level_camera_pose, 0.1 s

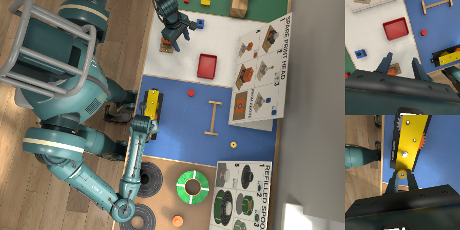R -102 1305 212, 0 100 0, 96 0 27, 23. L 47 1193 565, 27 94 -21, -63 1 -78, 54. Base. Camera 1368, 1 98 22, 100 -1 0
R474826303500600500596500527023 L512798391527594479437501422054 B500500500

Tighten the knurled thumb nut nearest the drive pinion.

R474826303500600500596501527015
